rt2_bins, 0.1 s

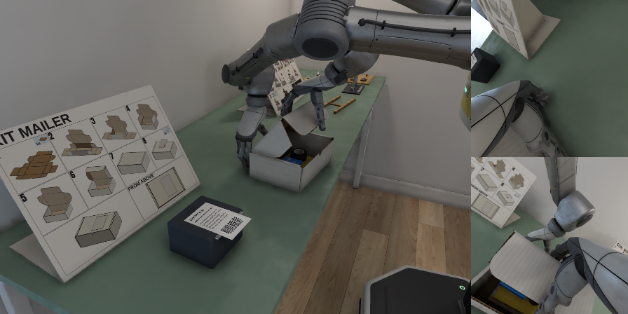R 536 52 937, 8 -2 -100, 96 -27 8, 96, tips 9 -8 134, 25 104 136, 6 104 135, -11 102 131. L 668 43 823, -27 -38 -88, -36 -81 46, 98, tips 9 6 134, 25 -108 135, 6 -108 135, -11 -109 132. Base. Camera 405 978 1282, 30 -84 -45, -94 -33 0

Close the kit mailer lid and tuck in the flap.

0 124 129 137 130 138 129 19 128 128 128 128 129 128 128 130 128 128 129 128 128 128 128 128 128 128 14 128 128 128 128 128 128 128 128 128 128 128 128 128 128 128
